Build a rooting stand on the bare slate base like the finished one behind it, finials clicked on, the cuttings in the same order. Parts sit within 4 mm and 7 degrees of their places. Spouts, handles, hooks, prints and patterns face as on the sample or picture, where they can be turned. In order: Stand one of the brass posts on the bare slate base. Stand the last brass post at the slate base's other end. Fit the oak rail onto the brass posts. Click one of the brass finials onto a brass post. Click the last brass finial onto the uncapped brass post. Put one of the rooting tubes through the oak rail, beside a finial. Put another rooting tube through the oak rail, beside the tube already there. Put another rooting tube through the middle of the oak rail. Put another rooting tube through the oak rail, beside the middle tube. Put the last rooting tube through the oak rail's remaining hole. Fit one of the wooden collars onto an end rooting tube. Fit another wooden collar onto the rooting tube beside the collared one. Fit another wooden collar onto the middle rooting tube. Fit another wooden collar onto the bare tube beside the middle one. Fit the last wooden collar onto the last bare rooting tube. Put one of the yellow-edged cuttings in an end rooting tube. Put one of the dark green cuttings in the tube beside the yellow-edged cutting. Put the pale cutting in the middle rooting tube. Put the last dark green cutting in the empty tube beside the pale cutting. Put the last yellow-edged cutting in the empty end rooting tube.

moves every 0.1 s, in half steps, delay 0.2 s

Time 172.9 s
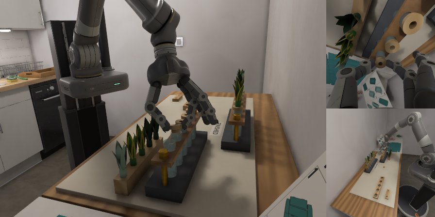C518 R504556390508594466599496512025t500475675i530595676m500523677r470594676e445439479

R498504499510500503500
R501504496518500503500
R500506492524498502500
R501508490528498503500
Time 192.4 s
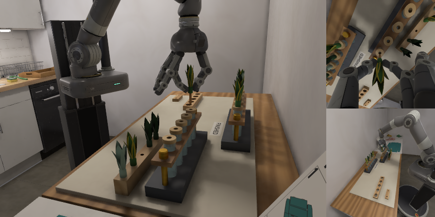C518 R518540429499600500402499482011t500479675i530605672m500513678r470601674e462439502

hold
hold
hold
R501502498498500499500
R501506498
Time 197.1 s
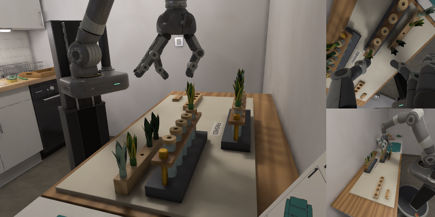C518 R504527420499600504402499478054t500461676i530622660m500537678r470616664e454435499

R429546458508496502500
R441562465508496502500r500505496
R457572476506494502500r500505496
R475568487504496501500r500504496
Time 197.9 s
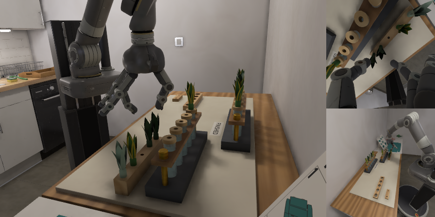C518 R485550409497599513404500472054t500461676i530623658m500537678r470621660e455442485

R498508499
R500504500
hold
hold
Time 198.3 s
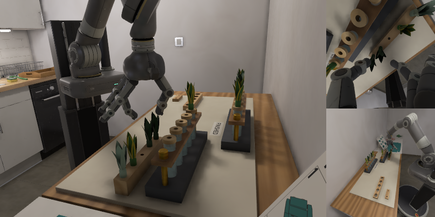C518 R484552409496599514404500471054t500461676i530623658m500537678r470623659e456443484

hold
R500512500t500504500i500501498m500496500r500502498
R499526502
R499540502498500501500t500505500m500496500
R498550501t500505500m500496500
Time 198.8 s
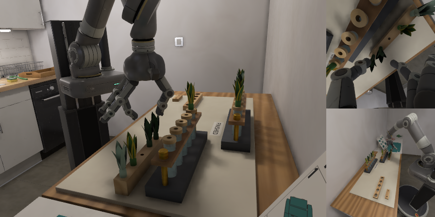C518 R484554410496599514404500471051t500462676i530622659m500536678r470622659e457443484

R499554502t500505500m500496500
R500552500500502500500t500504500m500496500
R500546500t500504500m500496500
R500538500t500504500m500496500
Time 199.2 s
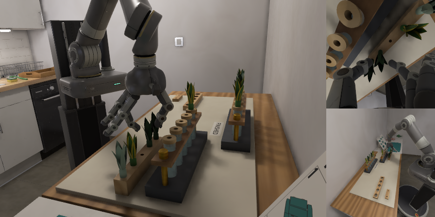C518 R484565410495599513404499471041t500467676i530619662m500531678r470622660e460447481

R500528500t500504500m500496500
R500520500t500504500m500496500
R500514500t500504500m500496500
R500510500t500504500m500496500
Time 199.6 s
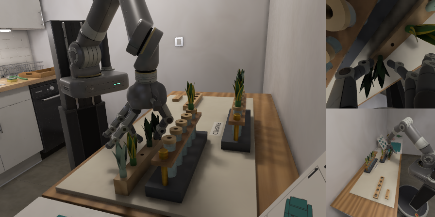C518 R484573410495599513404499472033t500471676i530619662m500527678r470622660e462450479

R500506500t500504500m500496500
R500504500t500504500m500496500
Rt500504500m500496500
Rt500504500m500496500
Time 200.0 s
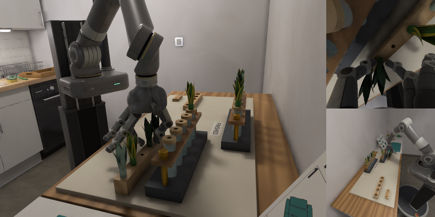C518 R484575410496599513404499472024t500475675i530619662m500523678r470622660e462451478

Rt500504500m500496500
Rt500504500m500496500
Rt500500501m500499500
Rt500502499i500503497m500495498r500501499
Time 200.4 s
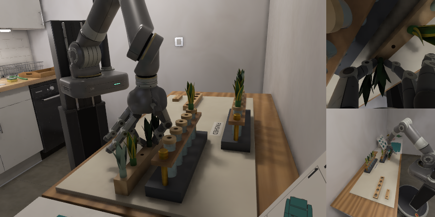C518 R484575410496599513404499472016t500479676i530619662m500519678r470622660e462451478

R500498500t500503498i500499501m500493497r500497503
R500486500t500505498i500496503m500492497r500494505
R500470500i500496503m500493498r500493505
R499452502t500505499i500496503r500494505
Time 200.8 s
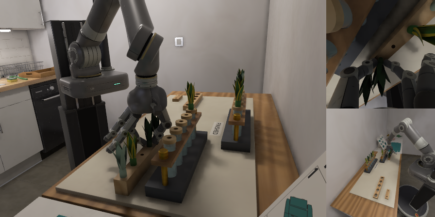C518 R484575410496599513404499472014t500480675i530617664m500517677r470619662e462450479

R498436501i500498501r500495504
R500418500r500494504
R501404498i500501499r500497502
R502398501
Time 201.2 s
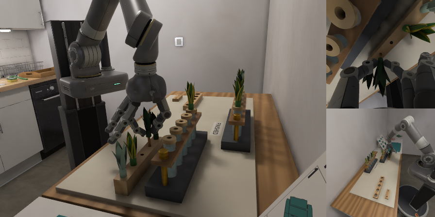C518 R484563410496599513404499472013t500481675i530609670m500517678r470613667e458444483

R504396501
R506396502
R510400501
R514412502501500502500
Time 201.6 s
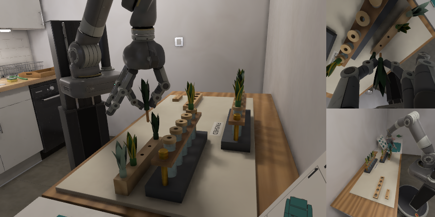C518 R485539410496599512404500472012t500481675i530606671m500517678r470606671e452438489

R518430503
R526460505
R534490505
R547516509
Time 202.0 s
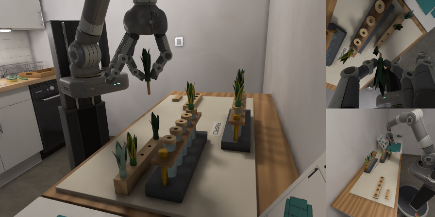C518 R488522411495599512404499472012t500481675i530606671m500517678r470606671e451437490

R561534512
R573546514
R579550513
R569550512
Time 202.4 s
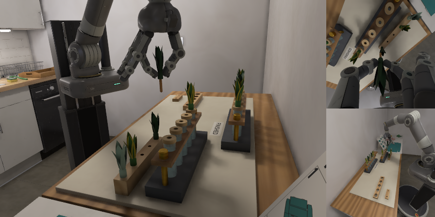C518 R500526413495599513404498472012t500481675i530606671m500516678r470606671e458442489

R551546510
R528536505498500499500
R510528503
R502518501
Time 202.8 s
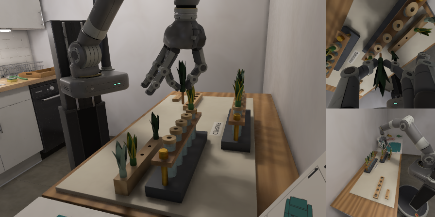C518 R514537415494599513404498472012t500481675i530606671m500516678r470606671e465448487

R500510500
R500504500
hold
hold
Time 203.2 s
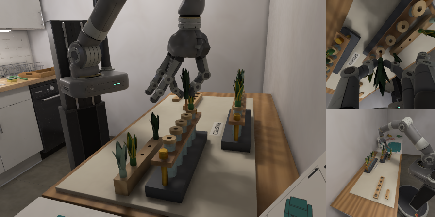C518 R514540415494599513404498472012t500482675i530606671m500516678r470606671e466449487

R498502499
R498504499498500499500
R498506499
R500508500
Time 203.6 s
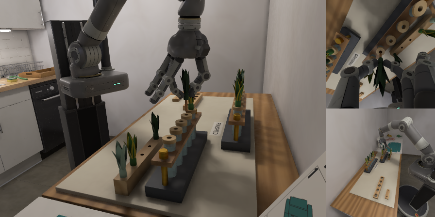C518 R514541415494599512404498472012t500482675i530606671m500516678r470606671e466448487

R500510500
R498510499
R498510499
R500510500
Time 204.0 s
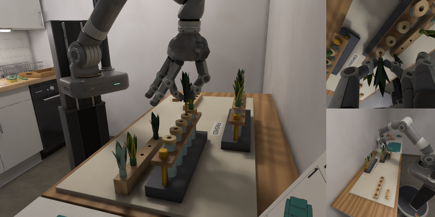C518 R514543415494599512404498472012t500482675i530606671m500516678r470606671e466449487

R500510500
R500510500
R500508500
R500508500
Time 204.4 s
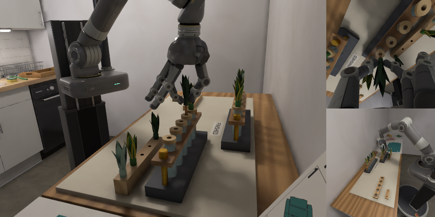C518 R514545415494599512404498472012t500482675i530606671m500516678r470606671e467449487

R500510500
R500510500
R500510500
R500510500
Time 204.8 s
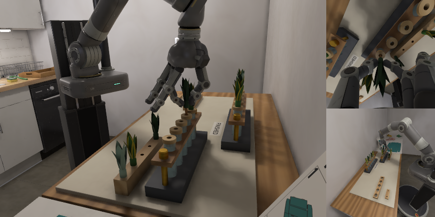C518 R514547415494599512404498472012t500482675i530606671m500516678r470606671e467450487

R498510499
R498510499
R500510500
R500510500
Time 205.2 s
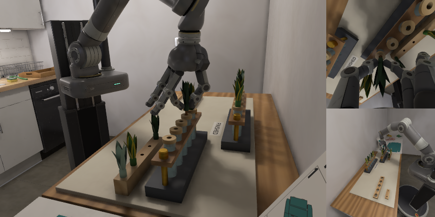C518 R514550415494599512404498472012t500482675i530606671m500516678r470606671e468451486

R500510500
R500508500
R500508500
R500510500
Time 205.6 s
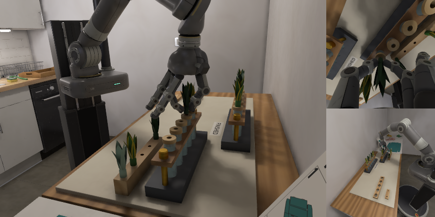C518 R514552415494599512404498472012t500482675i530606671m500516678r470606671e468451486

R500508500
hold
hold
Rt500502499i500502499m500497499r500502498
R500500500t500499500i500501500m500500501r500501500
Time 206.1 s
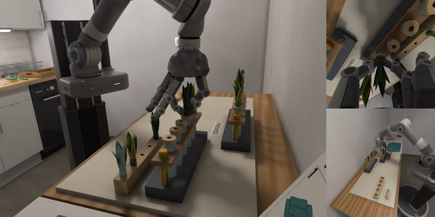C518 R514553415495599512404498472011t500482675i530606671m500516677r470606672e469452486

Rt500498500m500502500
R500496500t500497500m500503500r500502499
R500484500t500496500m500504499
R500466500t500492500i500506496m500508500r500505496
R500444500t500484500i500508494m500516500r500511492
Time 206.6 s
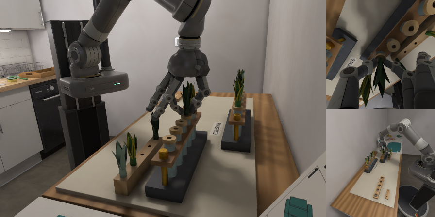C518 R514552415494599512404498472017t500479675i530606672m500519677r470607671e468451486

R499426502t500483501i500514490m500516501r500514489
R499420502t500487500r500512490
R497424497500500500500i500509493m500506500r500508493
R485442486
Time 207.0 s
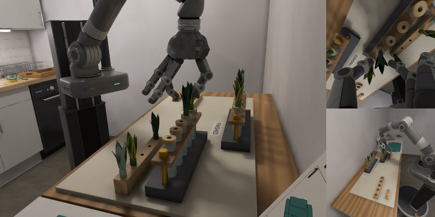C518 R514537415495599511404498472048t500463676i530615665m500535678r470619662e465447488

R472458472498502499500i500505496r500503497
R453476452497504497500i500505496
R435490435497504497500i500505496
R427500426496504499500i500505496r500501499
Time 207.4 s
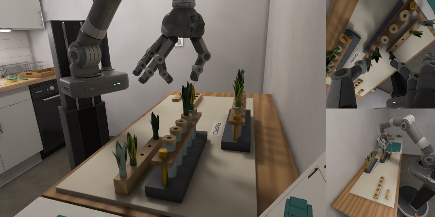C518 R508527409496599509404499473054t500460676i530620661m500537678r470623658e461445486

R425506424496504499500
R427510426496504499500
R427516426494504498500
R427526426494504498500
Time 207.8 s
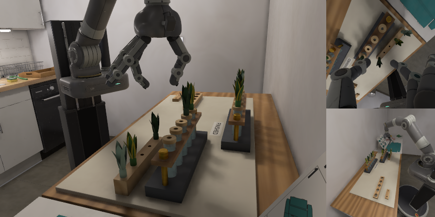C518 R491527392497600507403499476054t500460676i530624657m500537678r470624657e456446478

R430536429494504498500
R438552438495504497500
R448564449494504498500
R464568465494504498500
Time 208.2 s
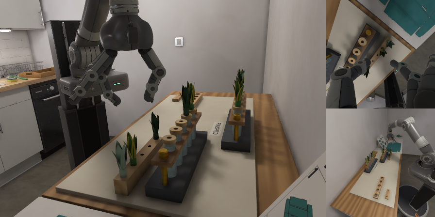C518 R476536377499600504402500479054t500460676i530625657m500537678r470624657e452451469

R482562481494502498500
R494548492496502499500
R499532498
R498520499
